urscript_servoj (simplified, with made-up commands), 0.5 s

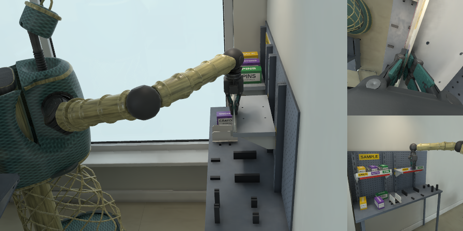R joints 133 59 50 92 111 88 -35, 752 -477 1085, 0 0 -100, 87 -50 0, 3. Torso joints 590. Base. Camera -29 -1779 1898, 32 82 -48, 91 -40 -9
servoj([2.3138, 1.0214, 0.8789, 1.5988, 1.9324, 1.5380, -0.6073])
rq_move(247)
set_torso([0.590])
set_base([0.000, 0.000, 0.0000])

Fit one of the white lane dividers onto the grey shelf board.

servoj([2.3125, 1.0199, 0.8791, 1.5965, 1.9332, 1.5373, -0.6085])
rq_move(148)
set_base([0.000, 0.000, 0.0004])
